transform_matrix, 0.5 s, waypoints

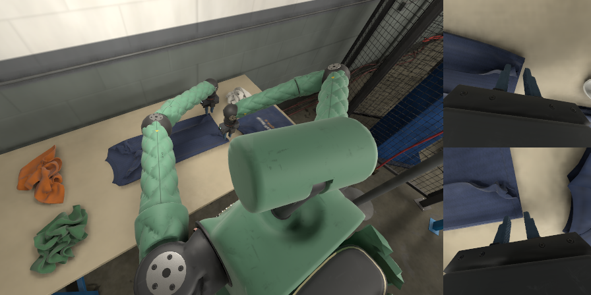R 606 -328 853, 0 0 -100, -6 -100 0, 28. L 837 -342 852, 0 0 -100, -6 -100 0, 27. Base. Camera 44 193 1828, 43 -38 -82, -55 -83 9
right matrix: 0.998 -0.058 0.001 0.606 -0.058 -0.998 -0.002 -0.328 0.001 0.002 -1.000 0.853; gripper: 0.028
left matrix: 0.998 -0.062 -0.002 0.837 -0.062 -0.998 0.002 -0.342 -0.002 -0.001 -1.000 0.852; gripper: 0.027
base: 0.000 0.000 0.000

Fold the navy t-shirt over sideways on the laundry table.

right matrix: 0.998 -0.058 0.002 0.607 -0.058 -0.998 -0.001 -0.324 0.002 0.001 -1.000 0.838
left matrix: 0.998 -0.062 0.000 0.839 -0.062 -0.998 0.000 -0.340 0.000 0.000 -1.000 0.837; gripper: 0.030
